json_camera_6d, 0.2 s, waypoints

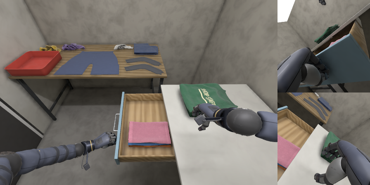R 267 127 540, 0 66 75, 0 -75 66, 56, tips 15 12 125, 21 82 126, 4 82 125, -13 82 121, -28 85 109. L -146 320 768, 57 34 75, -69 69 22, 0, tips 13 -36 124, 21 -44 123, 5 -46 123, -13 -51 121, -28 -53 109. Base. Head 0 45. Camera 1494, 0 -71 -71
{"right": {"position": [0.267, 0.127, 0.540], "rotation": [-1.000, 0.000, -0.001, -0.001, -0.755, 0.656], "gripper": 0.056, "thumb": [0.015, 0.012, 0.125], "index": [0.021, 0.082, 0.126], "middle": [0.004, 0.082, 0.125], "ring": [-0.013, 0.082, 0.121], "little": [-0.028, 0.085, 0.109]}, "left": {"position": [-0.146, 0.320, 0.768], "rotation": [0.442, 0.637, -0.631, -0.690, 0.691, 0.215], "gripper": 0.000, "thumb": [0.013, -0.036, 0.124], "index": [0.021, -0.044, 0.123], "middle": [0.005, -0.046, 0.123], "ring": [-0.013, -0.051, 0.121], "little": [-0.028, -0.053, 0.109]}, "base": [0.000, 0.000, 0.000], "head": [-0.001, 0.785]}

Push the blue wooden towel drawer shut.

{"right": {"position": [0.268, 0.127, 0.541], "rotation": [-1.000, -0.001, -0.003, -0.001, -0.755, 0.656], "gripper": 0.056, "thumb": [0.015, 0.011, 0.125], "index": [0.021, 0.082, 0.125], "middle": [0.005, 0.082, 0.125], "ring": [-0.013, 0.082, 0.121], "little": [-0.027, 0.085, 0.109]}, "left": {"position": [-0.115, 0.321, 0.768], "rotation": [0.435, 0.637, -0.636, -0.690, 0.690, 0.219], "gripper": 0.000, "thumb": [0.014, -0.041, 0.122], "index": [0.023, -0.051, 0.125], "middle": [0.004, -0.050, 0.124], "ring": [-0.013, -0.051, 0.121], "little": [-0.028, -0.053, 0.109]}, "base": [0.000, 0.000, 0.000], "head": [-0.001, 0.785]}
